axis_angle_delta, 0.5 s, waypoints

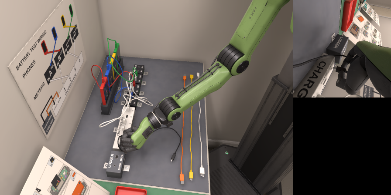R 623 -200 62, 69 -59 -42, 63 78 -5, 1, tips 18 35 106, 19 56 109, 7 45 62, -10 43 56. Base. Camera 775 288 824, -33 -60 -73, -88 48 0

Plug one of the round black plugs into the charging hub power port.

position: 0.8 -0.6 -0.1; rotation: -0.49 0.21 -0.85 0.2; gripper: 0.0; thumb: 0.1 1.0 -0.5; index: 0.2 -1.0 -0.5; middle: 0.0 0.0 0.0; ring: 0.0 0.0 0.0
base: 0.0 0.0 0.0
